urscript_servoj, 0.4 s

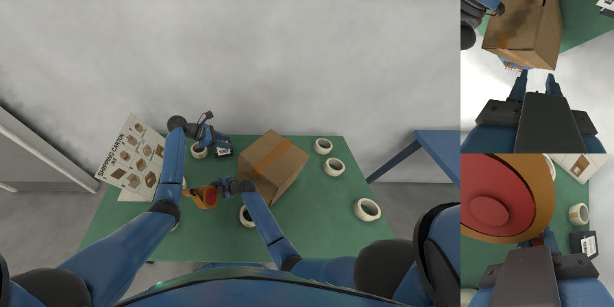R joints -20 -1 93 31 -55 -101, 506 39 107, 43 60 -67, 77 15 62, 26. L joints -7 30 86 54 -96 122, 608 -25 322, 7 -82 -57, 99 13 -7, 40. Torso joints 760. Base. Camera 105 -6 898, 60 -5 -80, -7 -100 0
servoj([-0.3488, -0.0122, 1.6278, 0.5430, -0.9572, -1.7643]) # right
rq_move(184) # right
servoj([-0.1144, 0.5220, 1.4928, 0.9384, -1.6717, 2.1266]) # left
rq_move(147) # left
set_torso([0.760])
set_base([0.000, 0.000, 0.0000])

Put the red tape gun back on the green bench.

servoj([-0.4820, 0.2133, 1.4054, 0.2156, -1.1195, -2.1086]) # right
rq_move(255) # right
servoj([-0.1144, 0.5211, 1.4938, 0.9391, -1.6717, 2.1265]) # left
set_base([0.000, 0.000, -0.0003])
